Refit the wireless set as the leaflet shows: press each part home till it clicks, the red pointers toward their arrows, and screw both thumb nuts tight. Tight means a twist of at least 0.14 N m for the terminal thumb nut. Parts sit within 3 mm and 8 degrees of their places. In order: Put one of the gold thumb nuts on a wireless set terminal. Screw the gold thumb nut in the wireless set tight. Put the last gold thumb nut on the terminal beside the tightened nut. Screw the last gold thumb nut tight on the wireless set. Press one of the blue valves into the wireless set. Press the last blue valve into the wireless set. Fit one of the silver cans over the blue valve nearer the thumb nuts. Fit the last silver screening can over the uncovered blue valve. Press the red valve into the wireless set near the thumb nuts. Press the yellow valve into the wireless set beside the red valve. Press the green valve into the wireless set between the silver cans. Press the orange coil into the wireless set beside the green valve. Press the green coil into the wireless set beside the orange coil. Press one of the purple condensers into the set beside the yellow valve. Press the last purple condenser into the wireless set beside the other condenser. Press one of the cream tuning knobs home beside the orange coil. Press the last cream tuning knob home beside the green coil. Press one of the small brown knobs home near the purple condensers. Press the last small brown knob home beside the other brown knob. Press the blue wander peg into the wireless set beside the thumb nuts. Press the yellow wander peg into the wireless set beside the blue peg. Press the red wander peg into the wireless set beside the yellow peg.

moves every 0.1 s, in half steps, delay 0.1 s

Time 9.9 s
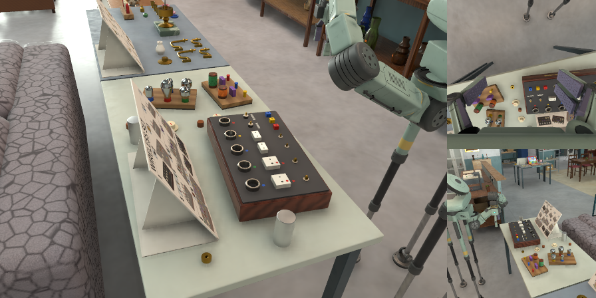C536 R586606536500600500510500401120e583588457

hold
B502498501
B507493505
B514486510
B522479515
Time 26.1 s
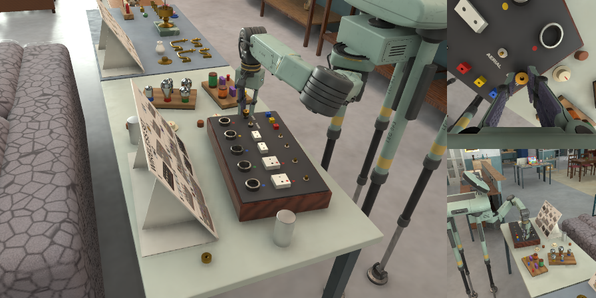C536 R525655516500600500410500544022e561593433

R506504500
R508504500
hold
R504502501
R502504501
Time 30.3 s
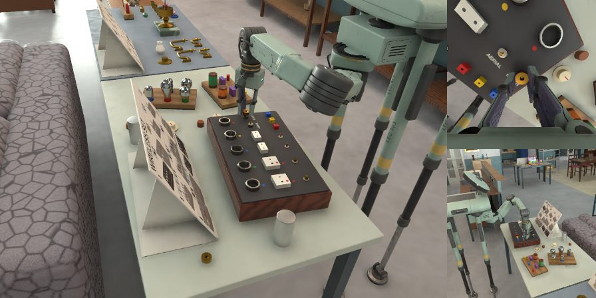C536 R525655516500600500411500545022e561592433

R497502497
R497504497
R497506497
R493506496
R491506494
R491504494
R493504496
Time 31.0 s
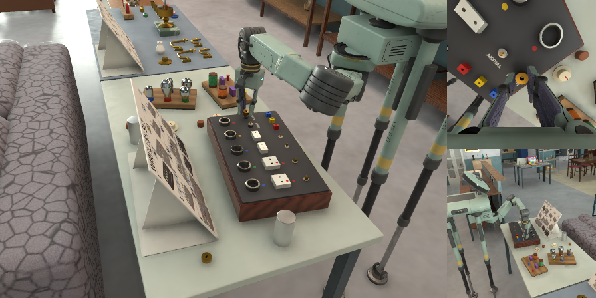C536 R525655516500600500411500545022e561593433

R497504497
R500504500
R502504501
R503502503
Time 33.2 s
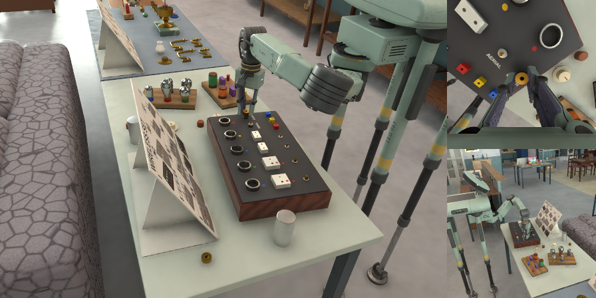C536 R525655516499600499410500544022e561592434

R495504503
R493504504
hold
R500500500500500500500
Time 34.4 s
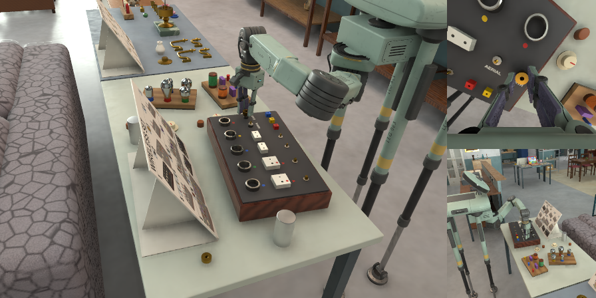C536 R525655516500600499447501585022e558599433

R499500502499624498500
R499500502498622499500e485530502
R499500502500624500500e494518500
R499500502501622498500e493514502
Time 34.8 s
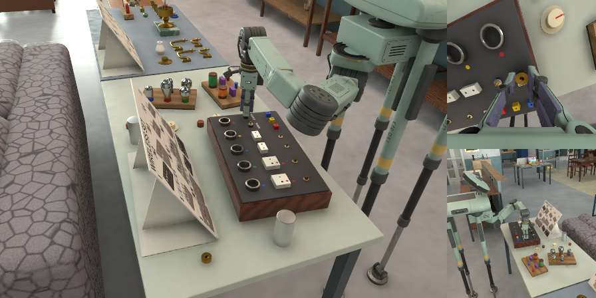C536 R525655516500600498522502597022e555605433

R499500502499624498500e496502501
R499500502499622498500e495502503
R499500502501624498500e502496499
R502500501501624498500e500504500
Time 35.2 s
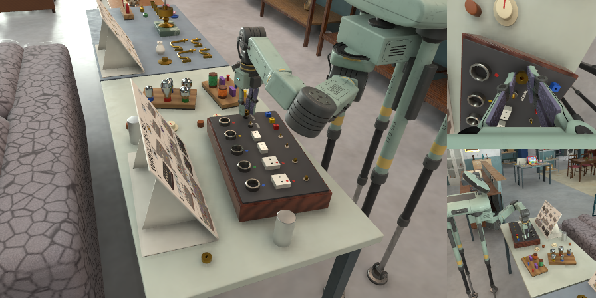C536 R525655516500600498594501534022e554607433

R502500501501624498500e502496501
R502500501499624498500e498502501
R502500501499622498500e499496502
R500500500499624498500e497500503
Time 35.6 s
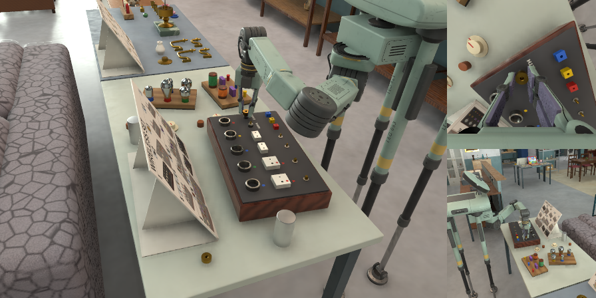C536 R525655516499600499591500459022e554607433

R500500500499624498500e500496500
R500500500499624498500e498500501
R501500498497624497500e500492500
R501500498497622497500e498496501
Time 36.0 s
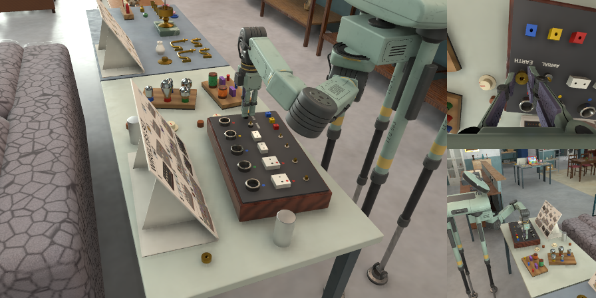C536 R525655516499600499525500403022e555607433

R501500498497624497500e498496499
R500502500498614499514e493510502
R498502499498576499509
R498500499500524500500
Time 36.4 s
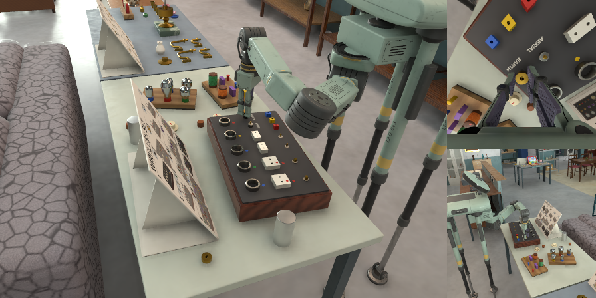C536 R525655516500600499445499416024e554608433

R500500500500458500500
R502500501499406502500
R500500500499382502500
R500500500501378502500
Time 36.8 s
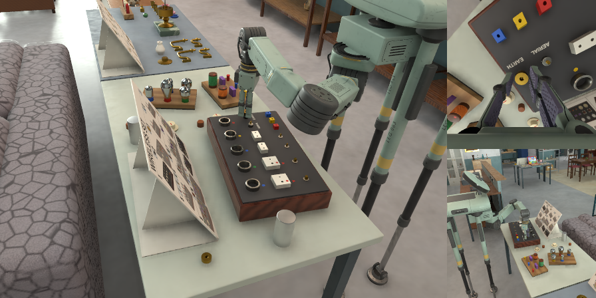C536 R525655516500600498491498400031e556602433

R500500500502376501500e526440505
R500500500502378501500
R498498499499376502500e510474503
R500500500499374502500e499496502
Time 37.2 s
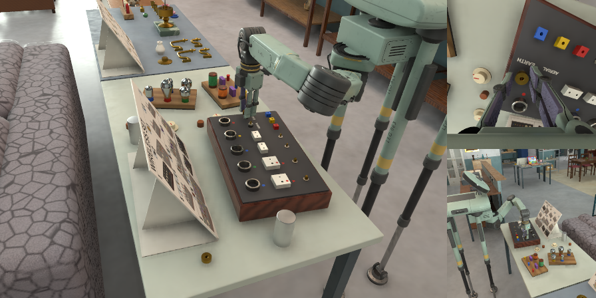C536 R525655516500600498563499423031e559593434

R500500500501374502500e501506498
R500500500501378502500e506492500
R500500500501376502500e504496499
R500500500500376500500e498502499
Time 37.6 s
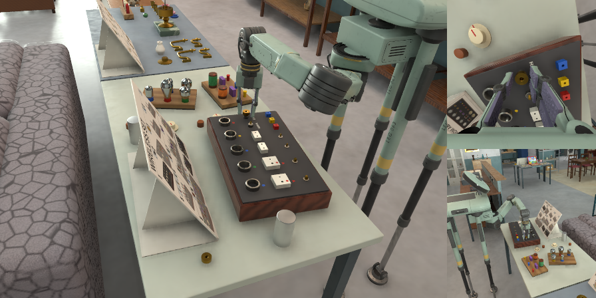C536 R525655516499600498600501501031e560592434

R500500500502378501500e500500500
R500500500501380502500e498506499
R501500498499378502500e502498501
R500500500499378502500e498502499
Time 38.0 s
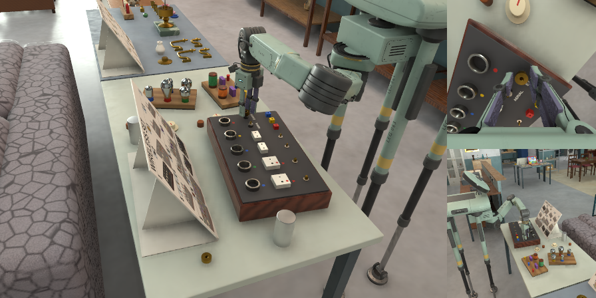C536 R525655516500600499562501579031e560592434

R500500500499378502500e498502499
R500500500501378502500e500500500
R500500500502378501500e501504498
R500500500502376501500e502498501
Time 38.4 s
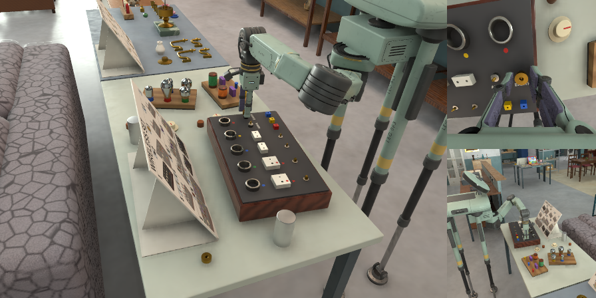C536 R525655516499600499479501598031e560592434

R500500500500376500500e496508499
R500500500499384502485e501492502
R500500500499426502500
R500500500500480500500
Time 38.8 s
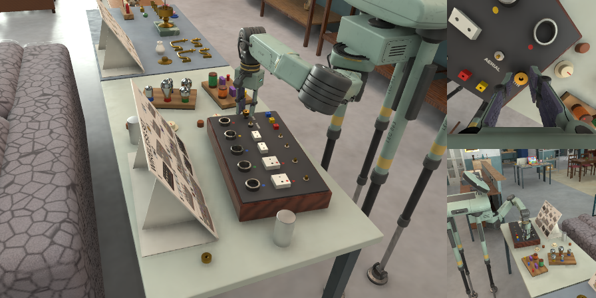C536 R525655516500600498413500549029e560592434

R500500500501544498500
R499500502501594498500
R499500502500618500500e477558494
R499500502500626500500
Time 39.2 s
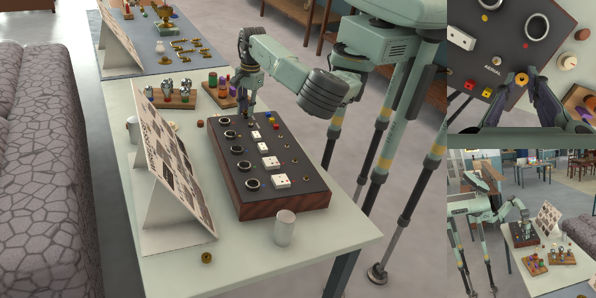C536 R525655516500600498437501578023e559595433

R499500502501628498490
R499500502499626498500
R499500502499626498500e489520501
R499500502501626498500e496510501
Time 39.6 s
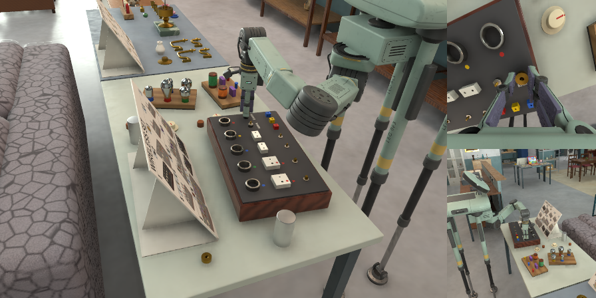C536 R525655516500600498532502595022e554606433

R499500502501626498500e502494501
R502500501501624498500
R502500501499622498500e500498500
R502500501499622498500e498502501
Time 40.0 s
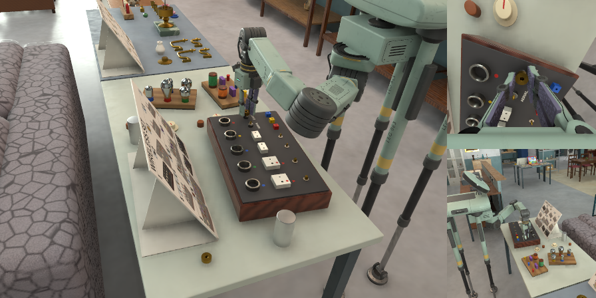C536 R525655516499600499594501533022e554607433

R502500501499622498500e502490501
R500500500499624498500e498502499
R500500500499624498500e502492499
R500500500499622498500
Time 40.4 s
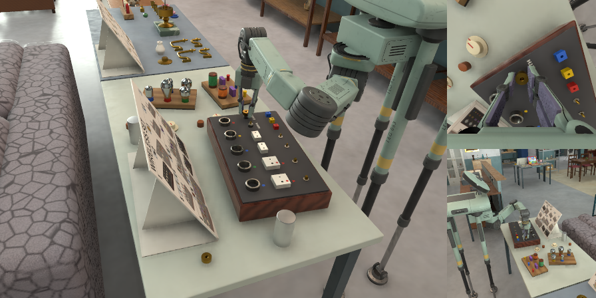C536 R525655516499600499586500449022e555607433

R500500500499624498500e498502501
R501500498499626498500e497502503
R501500498499624498500e501490502
R501500498496624499500e495502503
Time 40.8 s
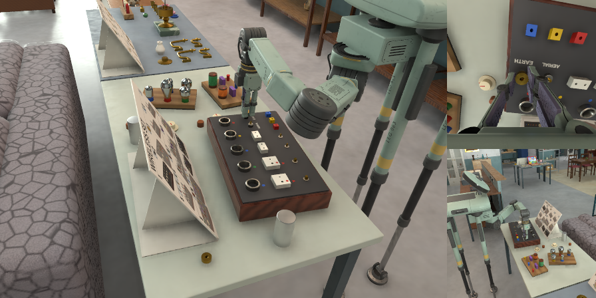C536 R525655516500600500514500401022e555607432

R500500500496624499500e497490503
R498500499498614499514e499492502
R498500499498572499509
R500500500498530499500
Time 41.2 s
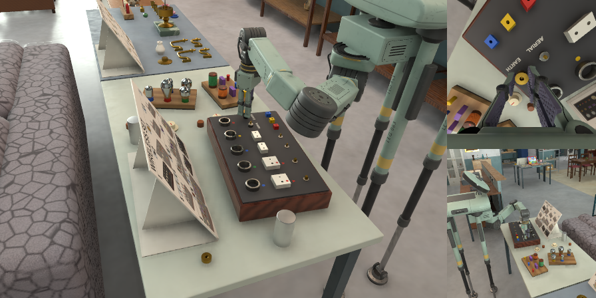C536 R525655516500600499445499416026e555607433

R500500500
hold
R500500500500500500500
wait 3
R500500500500450500500
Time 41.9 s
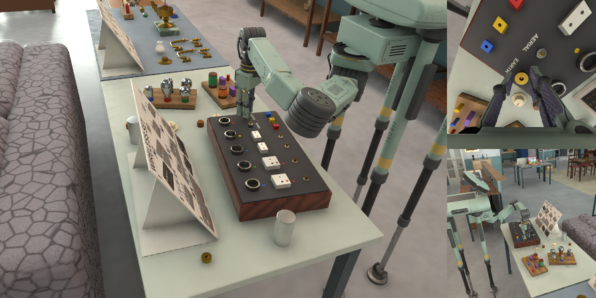C536 R525655516500600498440499420032e554607433

R500500500501400502500
R501498498501376502500
R500498500499378502500
R500500500500376500500
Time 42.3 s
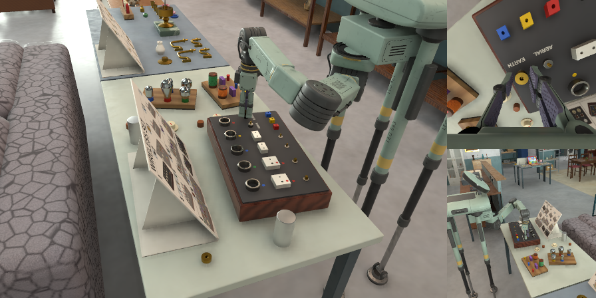C536 R525655516499600499492499400032e557601433

R500500500502378501500
R501500498501376502500e514476502
R500500500501378502500e502502499
R499500502501378502500e500502500
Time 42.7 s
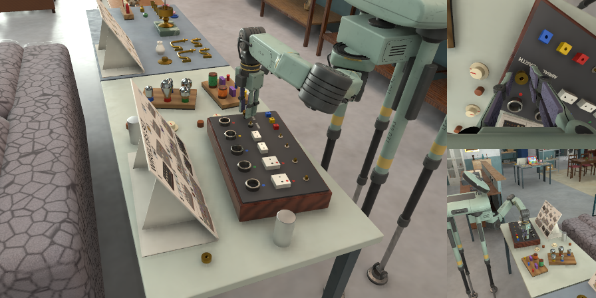C536 R525655516500600498573499431032e560592434

R500500500499376502500e496506499
R501500498500376500500e500498500
R500500500502378501500e501504498
R500500500501376502500e501504498
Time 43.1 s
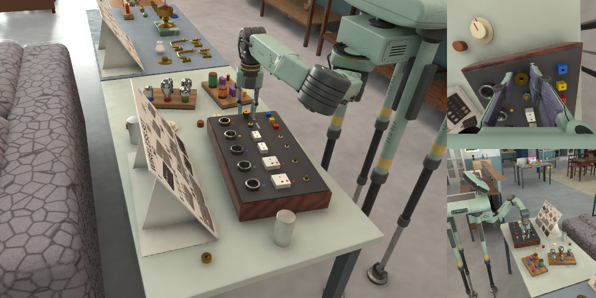C536 R525655516500600499597500523032e560592434

R500500500499378502500e500502500
R500500500499374502500e501494502
R500500500499378502500e502492501
R500500500501376502500e498504501
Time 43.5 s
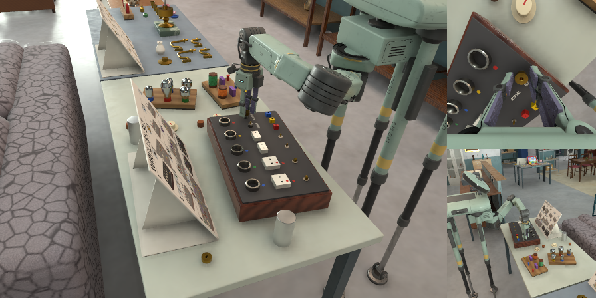C536 R525655516500600498553501585031e560592434

R500500500502374501500e502498501
R500500500502376501500e500504500
R500500500499380502500e500498500
R500500500499378502500e498502501
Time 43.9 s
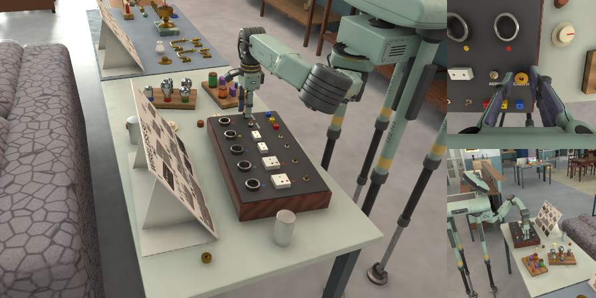C536 R525655516500600499467501594032e560592434

R500500500499384502485
R500500500500428500500
R500500500500480500500
R500500500500544500500e489530493
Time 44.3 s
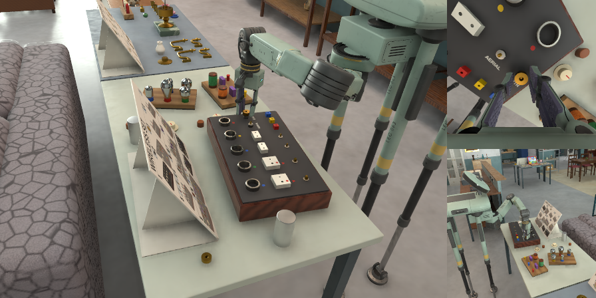C536 R525655516500600498411501545025e561589435

R498500501501594498500
R498500501501620498500
R498500501501626498500
R499500502501626498490
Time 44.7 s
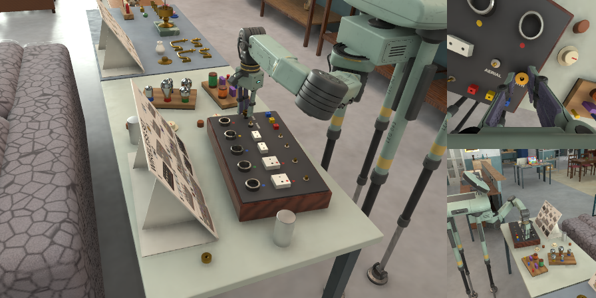C536 R525655516500600498456502590023e557599433

R499500502501626498500e478558498
R499500502501622498500e487530501
R499500502501624498500e494516500
R499500502501626498500e498506499
